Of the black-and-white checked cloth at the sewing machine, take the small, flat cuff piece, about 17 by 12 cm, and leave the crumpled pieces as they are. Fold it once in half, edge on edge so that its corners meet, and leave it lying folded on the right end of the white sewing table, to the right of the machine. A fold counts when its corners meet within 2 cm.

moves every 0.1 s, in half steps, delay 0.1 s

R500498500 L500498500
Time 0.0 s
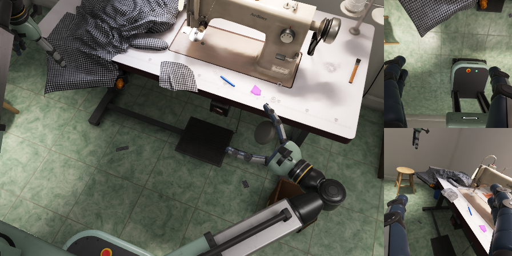C561 R542694354432507573567464565126t500425646i512574647m488574647e561691298 L391694416500600500593500463126t500575645i512426647m488426647e388643394

R495502507499498496500
R490506517500496489500
R481512536500492481500
R472518549501488473500
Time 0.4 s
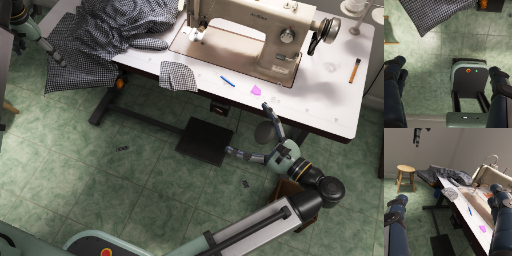C561 R541696357431511572563461566126t500425646i512574647m488574647e560690301 L391694416500600500593500463126t500575645i512426647m488426647e388643394

R465522562501486467500
R460526571501484460500
R458528576500482458500
R457528578501482456500
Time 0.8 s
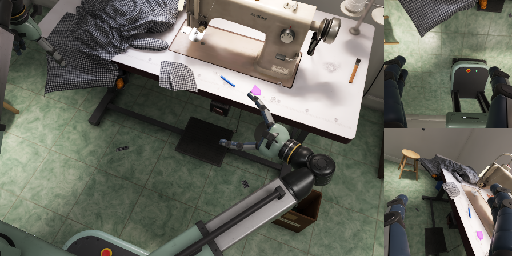C561 R535700368429525566547448571126t500425646i512574647m488574647e557687314 L391694416500600500593500463126t500575645i512426647m488426647e388643394

R457530578501482456500
R455530577501482456500
R455530577499482455500
R455528577501484456500
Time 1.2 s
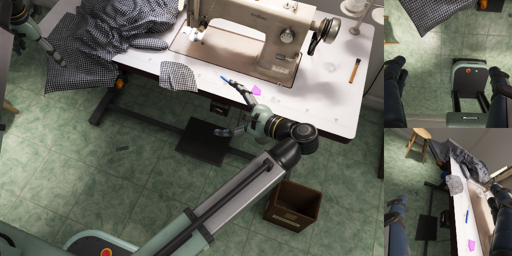C561 R527706381431543558524439575126t500425646i512574647m488574647e550683330 L391694416500600500593500463126t500575645i512426647m488426647e388643394

R455528577501484456500
R455528577501484456500
R455530577501482456500
R453530577500482458500
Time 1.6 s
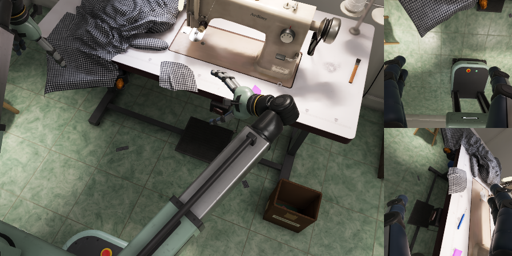C561 R520712394439560551500435576126t500425646i512574647m488574647e541679345 L391694416500600500593500463126t500575645i512426647m488426647e388643394

R453530577500482458500
R453530577501482456500
R453530577501482456500
R453530577501482456500
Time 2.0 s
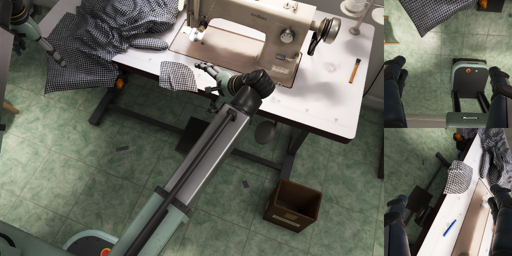C561 R514717406449573546479438575126t500425646i512574647m488574647e532677356 L391694416500600500593500463126t500575645i512426647m488426647e388643394

R454528575500484458500
R458526570501484460500
R464522559501488467500
R471518545501490473500
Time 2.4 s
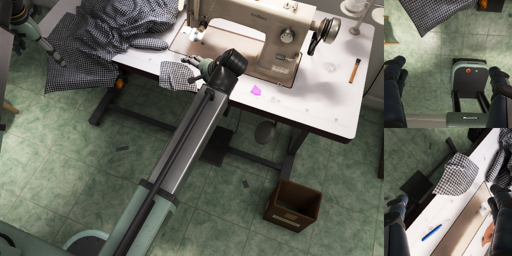C561 R506723419465584541455446572126t500425646i512574647m488574647e516675372 L391694416500600500593500463126t500575645i512426647m488426647e388643394

R481510529500494483500
hold
R496500505
R500500500501500498500
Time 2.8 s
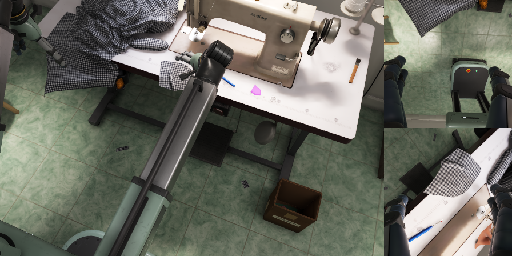C561 R504725423470587540449450570126t500425646i512574647m488574647e511675376 L391694416500600500593500463126t500575645i512426647m488426647e388643394

hold
hold
R500516500
R500538500502498501500
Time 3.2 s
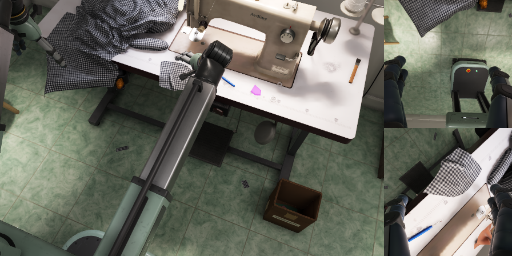C561 R504725423471587540449450570126t500425646i512574647m488574647e511676376 L391694416500600500593500463126t500575645i512426647m488426647e388643394

R497566501
R499582502501498503500
R497586503501498503500
R496582505
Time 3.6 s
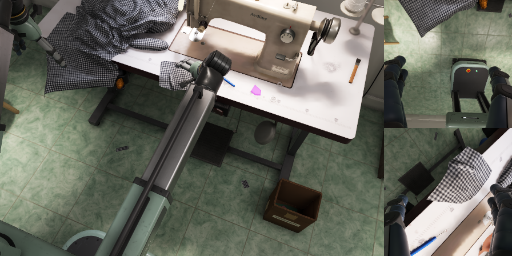C561 R503738424470586540449449569126t500425646i512574647m488574647e512687376 L391694416500600500593500463126t500575645i512426647m488426647e388643394

R496566505
R497548503
R497524501
hold
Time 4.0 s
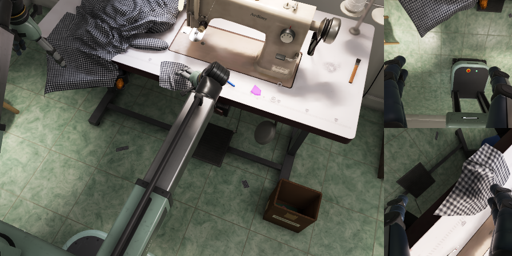C561 R503747425469586541448449569126t500425646i512574647m488574647e511695377 L391694416500600500593500463126t500575645i512426647m488426647e388643394

R500502500
hold
R500498500
hold
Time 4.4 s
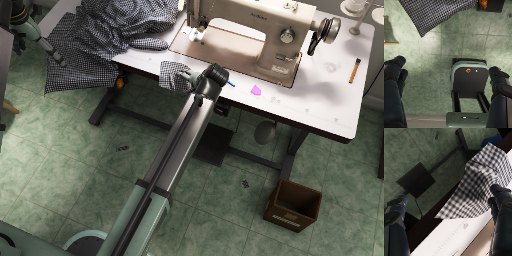C561 R503748425469586541448449569126t500425646i512574647m488574647e511696377 L391694416500600500593500463126t500575645i512426647m488426647e388643394

hold
hold
R500496500
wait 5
R499500497
R499502497
hold
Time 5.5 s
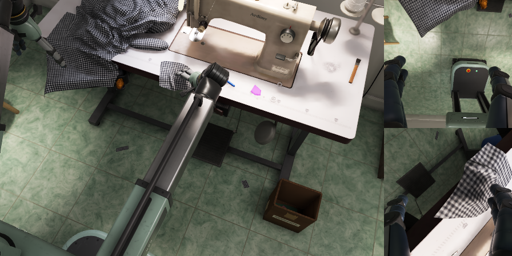C561 R503748425469586541448449569126t500425646i512574647m488574647e511696377 L391694416500600500593500463126t500575645i512426647m488426647e388643394

R500500500
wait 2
R500500500
hold
R500502500
hold
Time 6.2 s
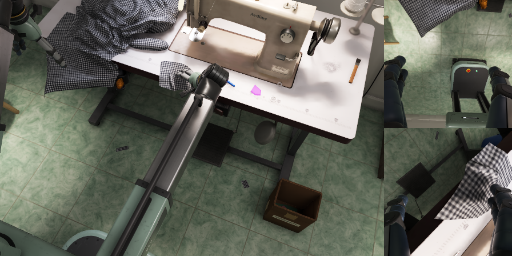C561 R503748425469586541448449569126t500425646i512574647m488574647e511696377 L391694416500600500593500463126t500575645i512426647m488426647e388643394

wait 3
R501500498
hold
R501502498
hold
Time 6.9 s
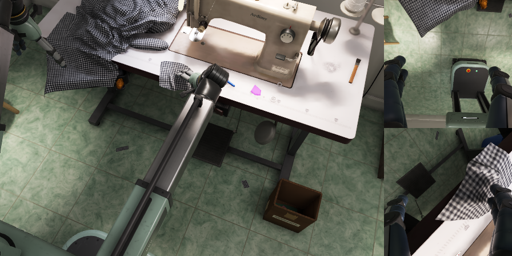C561 R503749425469586541448449569126t500425646i512574647m488574647e511697377 L391694416500600500593500463126t500575645i512426647m488426647e388643394

R500500500
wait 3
R500500500
R500502500
hold
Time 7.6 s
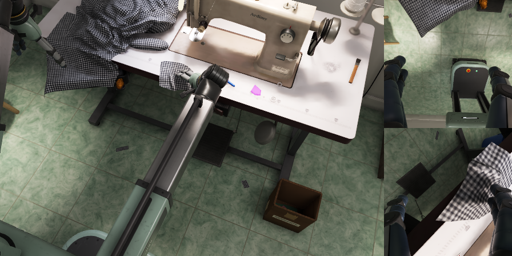C561 R503749425469586541448449569126t500425646i512574647m488574647e511697377 L391694416500600500593500463126t500575645i512426647m488426647e388643394

hold
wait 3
R501500498
R501502498
hold
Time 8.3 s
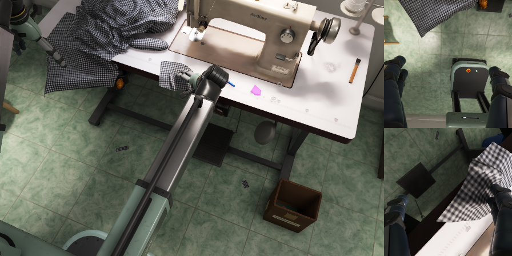C561 R503750425469586541448449569126t500425646i512574647m488574647e511697377 L391694416500600500593500463126t500575645i512426647m488426647e388643394

R500500500
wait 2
R500500500
R500502500
hold
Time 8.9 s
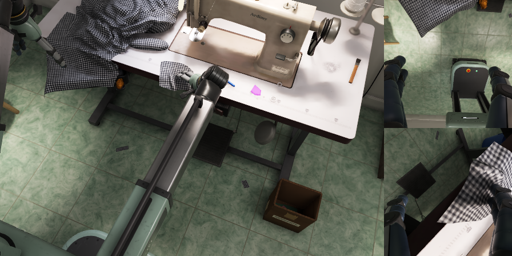C561 R503750425469586541448449569126t500425646i512574647m488574647e511698377 L391694416500600500593500463126t500575645i512426647m488426647e388643394

hold
hold
R500502500
hold
hold
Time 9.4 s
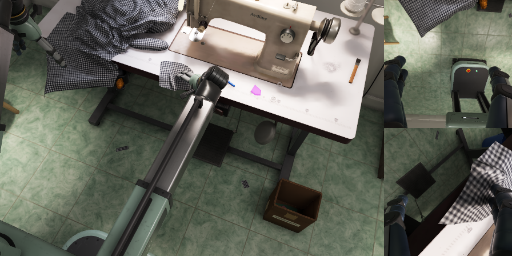C561 R503751425469586541448449569126t500425646i512575646m488575646e511698377 L391694416500600500593500463126t500575645i512426647m488426647e388643394

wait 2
Rm500498501
hold
R498502499i500498501
hold
Rm500497501
hold
Ri500497501
Rm500496501
hold
Ri500497501m500496502
hold
Rm500496502
Ri500496501m500495502
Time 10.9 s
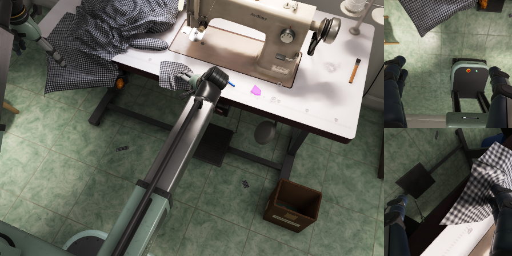C561 R503751425469586541449448568126t500425646i512575646m488575646e511699377 L391694416500600500593500463126t500575645i512426647m488426647e388643394

hold
R501502498
Ri500497502m500495502
hold
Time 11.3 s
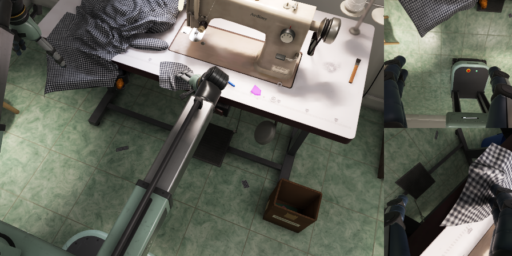C561 R503751425469585541449448568126t500425646i512574646m488575646e511699377 L391694416500600500593500463126t500575645i512426647m488426647e388643394

hold
R500502500m500494502
hold
R497502497497506497500
R494500494495514496500i500496501
R488500492495524496500
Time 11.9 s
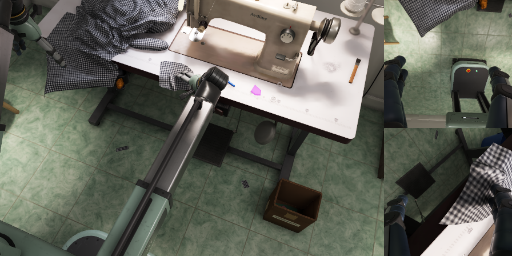C561 R502751424470586542450449570126t500425646i512575647m488574646e510698376 L391694416500600500593500463126t500575645i512426647m488426647e388643394

R483502490497532497500m500494502
R477504487499538497500
R475502487498544499500
R472502488498546499500
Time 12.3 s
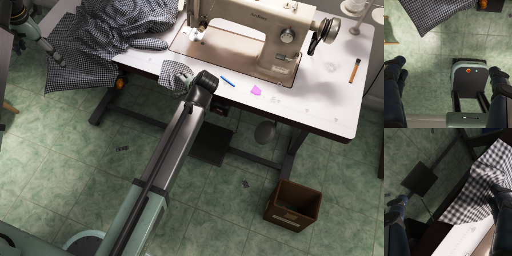C561 R499751423480586547465449579126t500425646i512574646m488574646e502698371 L391694416500600500593500463126t500575645i512426647m488426647e388643394

R472502490498548499500
R471502492498548499500
R470502494498548499500
R470502496498546499500
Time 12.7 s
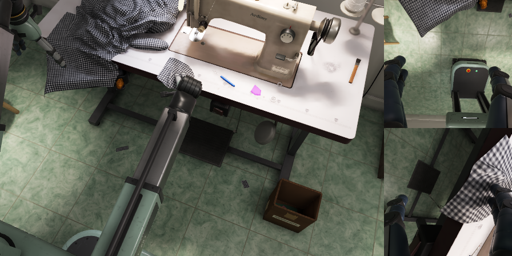C561 R495751421493586551488449585126t500425646i512574646m488574646e491698367 L391694416500600500593500463126t500575645i512426647m488426647e388643394

R468502499498546499500
R468502499498548499500
R470502502498548499500i500497502
R469502504498548499500
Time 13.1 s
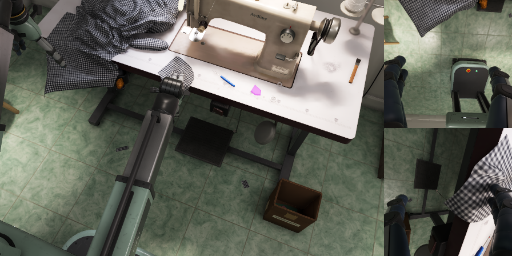C561 R490751421507586551512449585126t500425646i512574647m488574646e480698366 L391694416500600500593500463126t500575645i512426647m488426647e388643394

R470502506498546499500m500495503
R471500509498548499500
R473502511498548499500
R474502514498548499500
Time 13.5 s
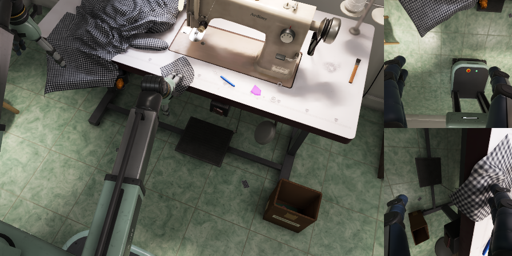C561 R486750422521586547534449579126t500425646i512574647m488574647e469698369 L391694416500600500593500463126t500575645i512426647m488426647e388643394

R474502514497548501500i500497501
R475502517497548501500m500495501
R475500517497548501500i500497500
R478502520498548499500
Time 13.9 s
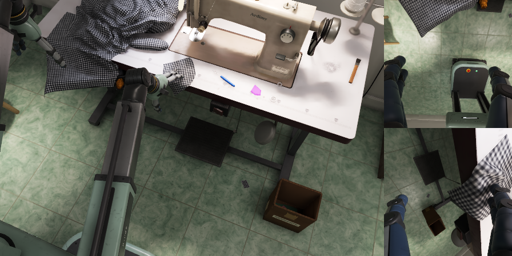C561 R482750425533586539554449567126t500425646i512573647m488573647e460698376 L391694416500600500593500463126t500575645i512426647m488426647e388643394

R478502520500546500500
R482500521500544500500
R483500519499540502500i500499501m500496501
R488502517497534501500
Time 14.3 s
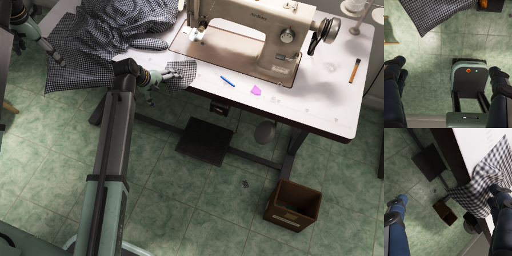C561 R479750428541586531567448553126t500425646i512572647m488573647e454698383 L391694416500600500593500463126t500575645i512426647m488426647e388643394

R492502512499526502500
R495502507i500499500m500497501
hold
hold
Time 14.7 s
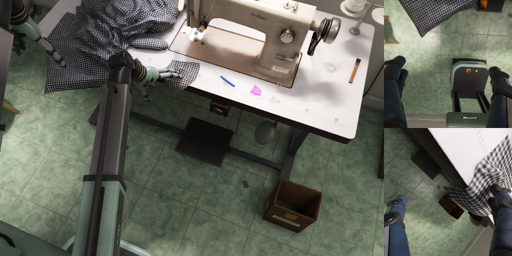C561 R478751430545586525574448543126t500425646i512574647m488573647e451698389 L391694416500600500593500463126t500575645i512426647m488426647e388643394

R500500500
hold
Ri500499501m500497502
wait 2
Rm500497501
hold
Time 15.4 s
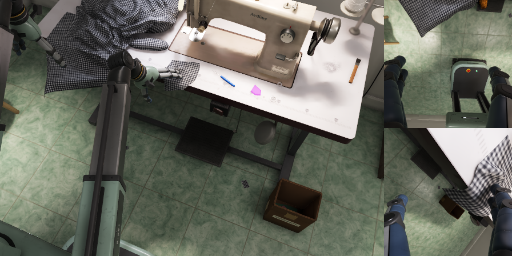C561 R478751430545586525574449543126t500425646i512574647m488574647e450698389 L391694416500600500593500463126t500575645i512426647m488426647e388643394

R502496501t500508500i500491500m500490500
R502488501499502502500t500512500i500488500m500488500
R504482501499500504500t500511500i500488500m500488500
R508480501499496504500t500509499i500488500m500488500
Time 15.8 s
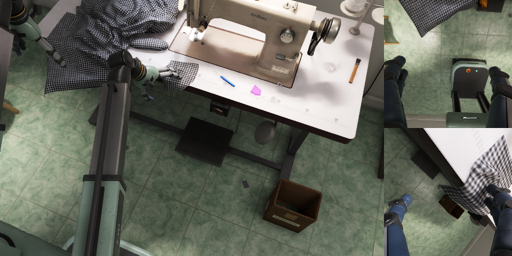C561 R478749430545586525575449542111t500436646i512564647m488564647e451697390 L391694416500600500593500463126t500575645i512426647m488426647e388643394

R511480500499488504500t500507500i500488500m500488500
R513480498499482502500t500506500i500488500m500488500
R516482497499478502500t500505500i500495500m500495500
R518486498499474502500t500506500i500495500m500495500
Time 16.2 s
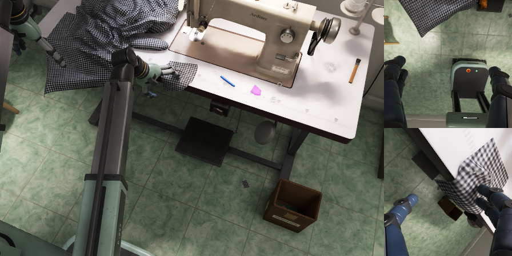C561 R480746430541587528572450549091t500444646i512552647m488551647e454694388 L391694416500600500593500463126t500575645i512426647m488426647e388643394

R518490498499470504500t500507500i500496500
R520492499497468503500t500500501i500495500m500495500
R520492499497466503500t500497500i500499500m500499500
R522492499497464503500t500502499i500499500m500499500
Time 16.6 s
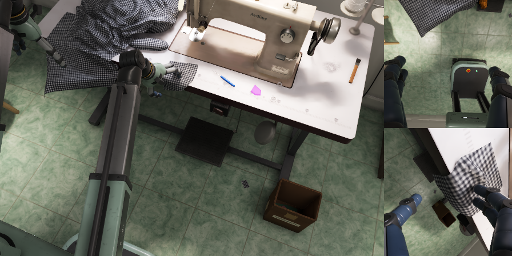C561 R483745430534588533562452562084t500446646i512548647m488548647e460692385 L391694416500600500593500463126t500575645i512426647m488426647e388643394

R523492502499464504500t500510499i500493500m500493500
R523492502499464504500t500502500i500501500m500501500
R522492504497464501500t500501500i500501500m500501500
R522494504497466501500
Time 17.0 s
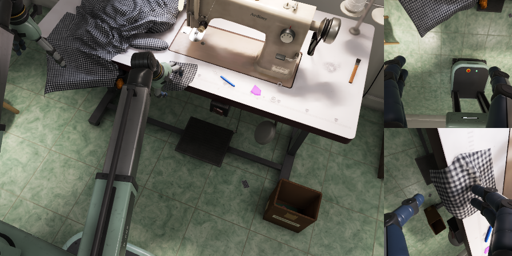C561 R486744430525589538549454575079t500451646i512546647m488547647e468691382 L391694416500600500593500463126t500575645i512426647m488426647e388643394

R521496506497468501500
R519498507497470503500i500501500
R516498508497474501500
R513500505497478501500
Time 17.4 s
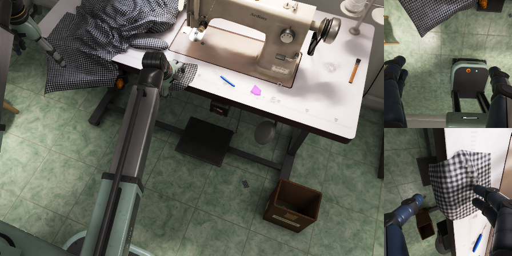C561 R489744431517590540535456583079t500451646i512548647m488547647e475690382 L391694416500600500593500463126t500575645i512426647m488426647e388643394

R509500503499482502500
R506500500
R504500499
hold
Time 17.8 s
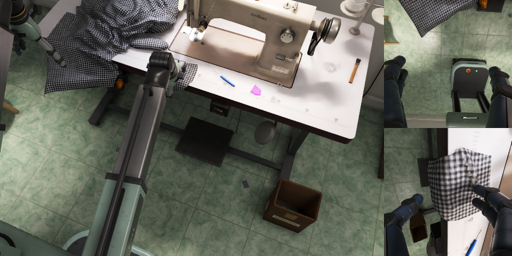C561 R491744432513590541528457586080t500451646i512548647m488547647e478690382 L391694416500600500593500463126t500575645i512426647m488426647e388643394

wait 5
R501500498
hold
hold
hold
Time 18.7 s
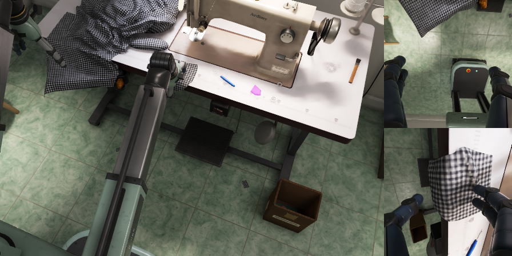C561 R491744432513590541528457586080t500451646i512548647m488547647e478691382 L391694416500600500593500463126t500575645i512426647m488426647e388643394

R500498500
R498500499
R493504495501500498500
R490508492
R492510493
R496508494
hold
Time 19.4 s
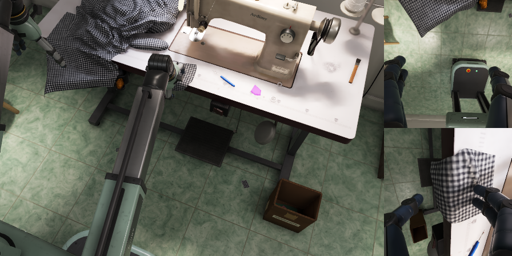C561 R489746431514590541528456585080t500451646i512548647m488547647e476692381 L391694416500600500593500463126t500575645i512426647m488426647e388643394

hold
hold
hold
Ri500499500
